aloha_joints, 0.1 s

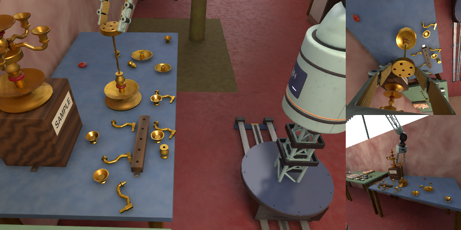R joints 15 39 102 47 40 -111, 865 -63 369, 26 42 -87, -85 53 0, 87. Torso joints 217. Base. Camera 595 912 784, 3 -74 -67, -100 -4 0
[0.269, 0.682, 1.781, 0.828, 0.705, -1.937, 0.49, 0.217, 0.000, 0.000, 0.000]

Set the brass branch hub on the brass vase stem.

[0.272, 0.687, 1.785, 0.840, 0.701, -1.953, 0.44, 0.217, 0.000, 0.000, 0.000]
